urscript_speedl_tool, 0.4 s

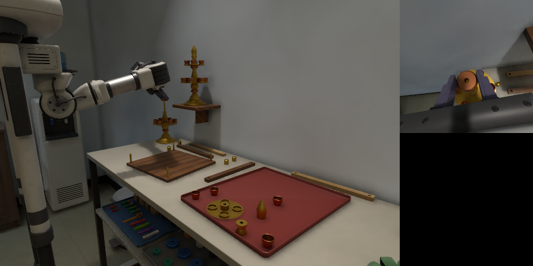R -207 126 1461, 50 70 50, 71 0 -71, 38. Base. Camera 387, 0 22 97, 100 1 0

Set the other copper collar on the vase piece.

speedl(in_tool([-0.058, 0.000, 0.055, 0.00, 0.00, 0.00]), a=5)
rq_move(192)
set_base([0.000, 0.000, 0.000])
